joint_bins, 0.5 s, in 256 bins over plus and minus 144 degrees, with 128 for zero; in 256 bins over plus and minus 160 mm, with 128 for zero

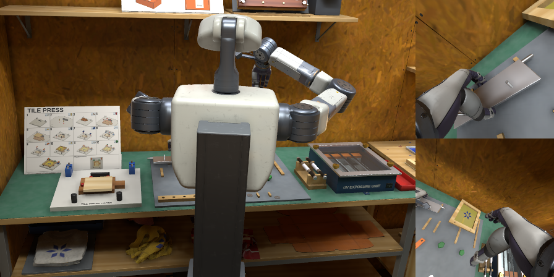R joints 91 33 -67 97 -119 94 -123, 612 -125 405, 0 0 -100, 100 0 0, 96, tips 15 -12 123, 21 106 124, 4 106 125, -13 107 122, -28 104 102. L joints 78 16 -121 46 61 -36 73, 752 204 26, 2 3 -100, -98 -21 -3, 59, tips 15 -9 124, 24 -83 126, 6 -83 125, -10 -41 57, -22 -41 52. Torso joints 822. Base. Camera -1159 2 869, 93 3 -36, 5 -100 4

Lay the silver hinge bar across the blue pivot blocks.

128 128 128 128 128 128 128 255 128 128 128 128 128 128 128 128 128 128 128 128 128 128 128 136 136 128 140 129 125 127 118 128 128 128 128 128 128 128 128 128 127 127 127 128 127 127 128 128 128 128
